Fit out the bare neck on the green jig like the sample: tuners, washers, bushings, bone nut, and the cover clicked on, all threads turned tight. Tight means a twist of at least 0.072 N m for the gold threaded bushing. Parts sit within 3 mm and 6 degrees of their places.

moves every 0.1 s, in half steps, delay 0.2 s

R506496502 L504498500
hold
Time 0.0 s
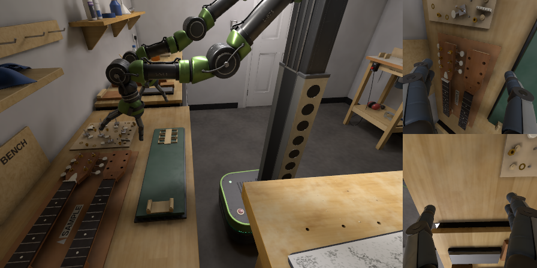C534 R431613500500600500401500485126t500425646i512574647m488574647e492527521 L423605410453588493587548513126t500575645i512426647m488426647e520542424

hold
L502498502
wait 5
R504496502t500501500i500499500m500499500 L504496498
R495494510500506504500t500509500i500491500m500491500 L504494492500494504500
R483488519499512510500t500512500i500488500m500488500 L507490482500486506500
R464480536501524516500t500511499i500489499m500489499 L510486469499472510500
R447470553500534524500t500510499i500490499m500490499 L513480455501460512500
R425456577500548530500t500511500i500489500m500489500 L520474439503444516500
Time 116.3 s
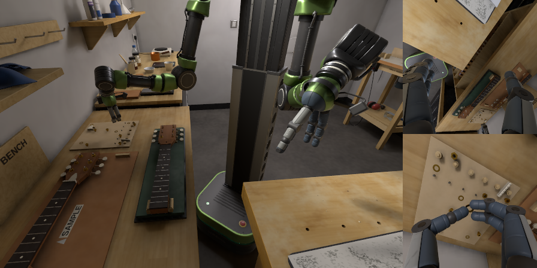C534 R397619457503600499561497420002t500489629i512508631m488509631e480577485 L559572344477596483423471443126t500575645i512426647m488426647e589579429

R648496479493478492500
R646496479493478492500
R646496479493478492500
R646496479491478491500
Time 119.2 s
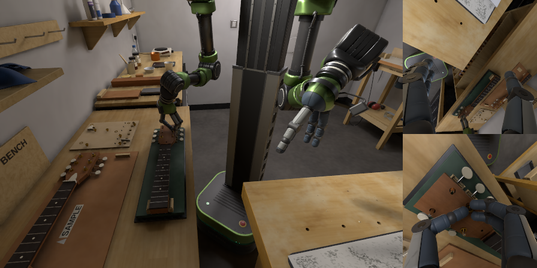C534 R465626445516598490584481449002t500489629i512508631m488509631e510576518 L559572344477596483423471443126t500575645i512426647m488426647e589579429

hold
hold
hold
hold
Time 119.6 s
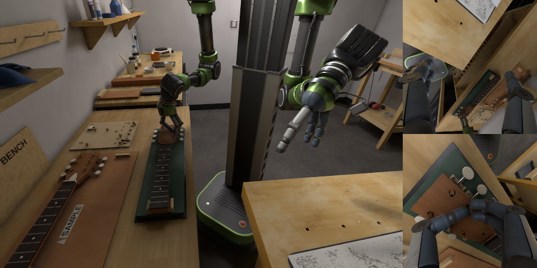C534 R465628445516598490584481449002t500489629i512508631m488509631e510576518 L559572344477596483423471443126t500575645i512426647m488426647e589579429

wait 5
R500500502
hold
hold
Rt500501500i500499500
Rt500499500i500499500m500499500
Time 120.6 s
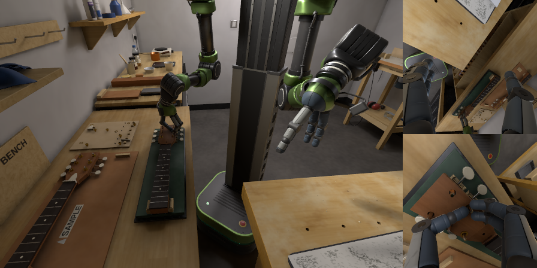C534 R465628445516598490584481449002t500489629i512508631m488509631e510576518 L559572344477596483423471443126t500575645i512426647m488426647e589579429

Rt500498500i500502500m500502500
Rt500497500i500503500m500503500
Rt500495500i500505500m500505500
Ri500504500m500504500
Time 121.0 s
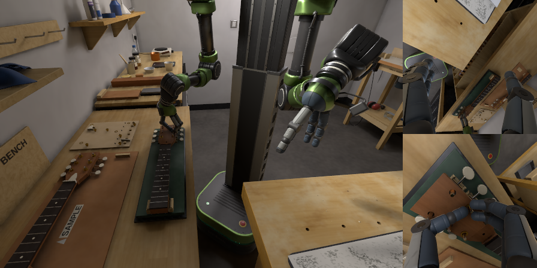C534 R465628445516598490584481449004t500488629i512509631m488509631e510576518 L559572344477596483423471443126t500575645i512426647m488426647e589579429

Rt500496501m500503500
Rt500496501
R500488502
R500468502
R478452507502506500500t500499501i500501500m500501500
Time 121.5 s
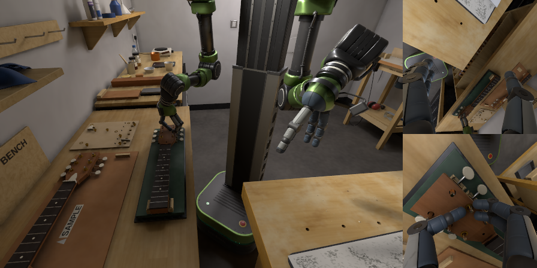C534 R465628445516598490584481449012t500485629i512513631m488514631e510576518 L559572344477596483423471443126t500575645i512426647m488426647e589579429

R439450514506520500500t500502500
R398460522510532503500
R372476528512542505500
R358488531514546505500
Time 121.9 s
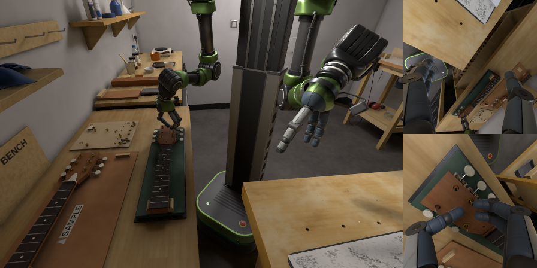C534 R460621446515598491581482444014t500483630i512514631m488515631e509578512 L559572344477596483423471443126t500575645i512426647m488426647e589579429

R354494533514548507500
R352496535511548509500
R354496535509550515500
R354496535507550516500
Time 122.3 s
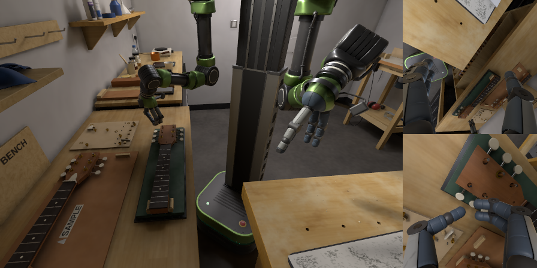C534 R441619449512599494567487427013t500484630i512514631m488515631e504579502 L559572344477596483423471443126t500575645i512426647m488426647e589579429

R354496533507550518500
R352496533507550516500
R352496533507550512500
R362510529509546509500
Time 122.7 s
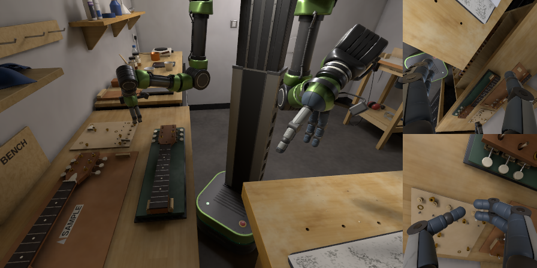C534 R418619455504600496546494411013t500484630i512514631m488515631e492579491 L559572344477596483423471443126t500575645i512426647m488426647e589579429

R382536527510538503500
R415562521508528499500
R451578513
R480572507502508498500
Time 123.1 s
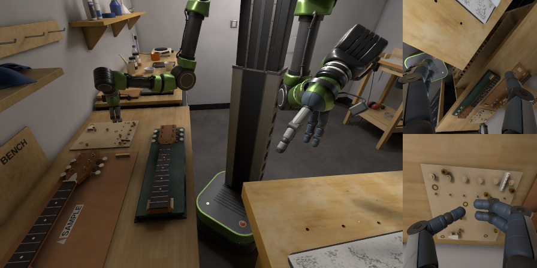C534 R395620459498600500522501402013t500484630i512514631m488515631e475576483 L558572344477596483423471443126t500575645i512426647m488426647e589579429

R496554502
R502532502
R502518500
hold
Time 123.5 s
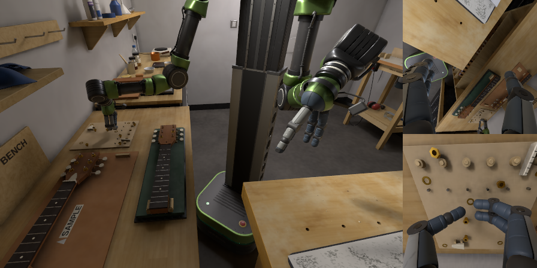C534 R389632461500600502515502401013t500484630i512514631m488515631e469573481 L558572344477596483423471443126t500575645i512426647m488426647e589579429

hold
hold
hold
hold
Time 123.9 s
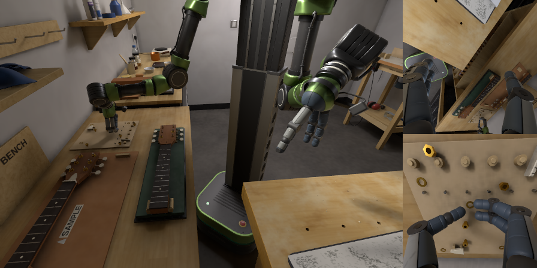C534 R389634461500600502515502401013t500484630i512514631m488515631e468573481 L558572344477596483423471443126t500575645i512426647m488426647e589579429

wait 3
R502502502
R502508500502500500500
R502514500
R500518498
R500518500
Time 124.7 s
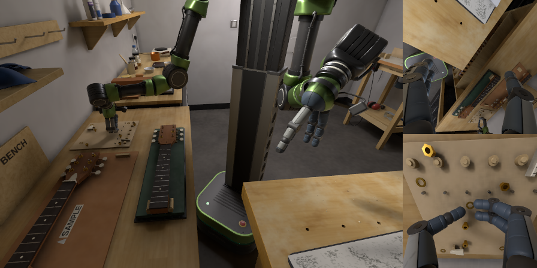C534 R389635461500600503515503401013t500484630i512514631m488515631e468573481 L558572344477596483423471443126t500575645i512426647m488426647e589579429

hold
R502508502
hold
hold
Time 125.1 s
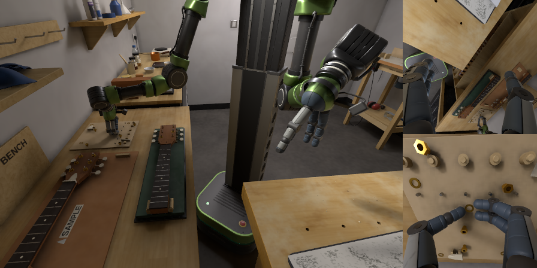C534 R388638461500600503515503401013t500484629i512514631m488515631e468573480 L558572344477596483423471443126t500575645i512426647m488426647e589579429

hold
Rt500504500i500495499m500495499
Rt500505500i500495500
Ri500495500m500495500
Rt500505500i500495500m500495500
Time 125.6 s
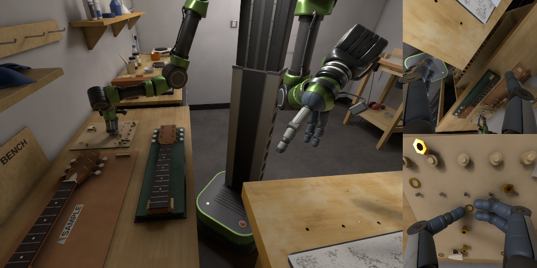C534 R388638461500600503515503401010t500486629i512512631m488513631e468573480 L559572344477596483423471443126t500575645i512426647m488426647e589579429

Rt500505500i500495500m500495500
Rt500505500i500495500m500495500
Rt500501499i500499499m500499499
R502504500498500500500
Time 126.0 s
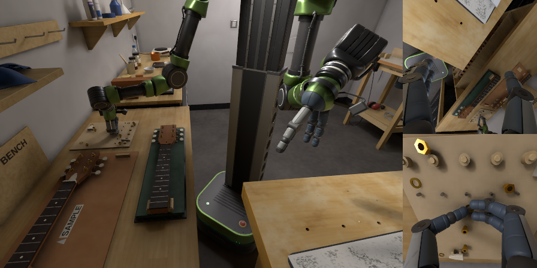C534 R388638461500600504515504401002t500489630i512508631m488509631e468573480 L559572344477596483423471443126t500575645i512426647m488426647e589579429

hold
R502502500i500500499
hold
R502490500
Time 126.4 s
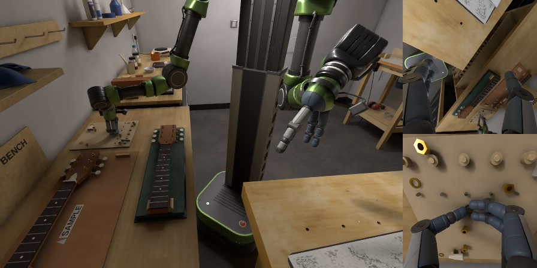C534 R388638461500600503515503401002t500489629i512508631m488509631e468573480 L559572344477596483423471443126t500575645i512426647m488426647e589579429

R502468500
R504436500
R508400501500498500500
R534394500498488498500
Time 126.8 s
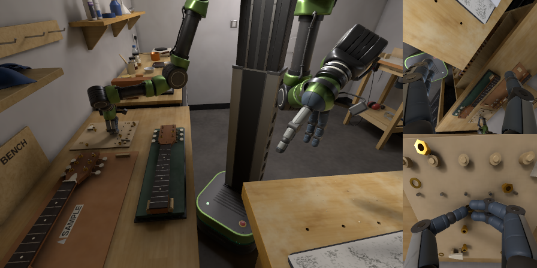C534 R388637461500600503515503401002t500489629i512508630m488509631e468573481 L558572344477596483423471443126t500575645i512426647m488426647e589580429

R574418497494472494500
R615452495489458489500
R639478493487450489500
R649488493487448489500
